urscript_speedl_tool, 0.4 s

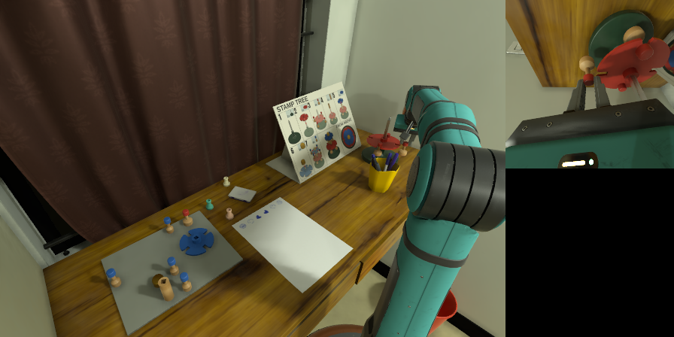R 574 508 909, 22 89 40, -88 0 47, 17. Camera 617, -2 56 83, 100 4 0

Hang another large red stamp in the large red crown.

speedl(in_tool([0.001, 0.000, 0.000, 0.00, 0.00, 0.00]), a=5)
rq_move(255)
